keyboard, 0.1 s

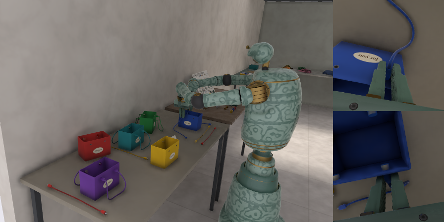R 207 590 1808, -8 99 -15, -88 0 47, 11. L 148 590 1699, 8 99 14, -88 0 47, 11. Base. Camera 688, 2 31 95, 100 -6 0

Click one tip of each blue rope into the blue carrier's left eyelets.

R> x10 L> x11
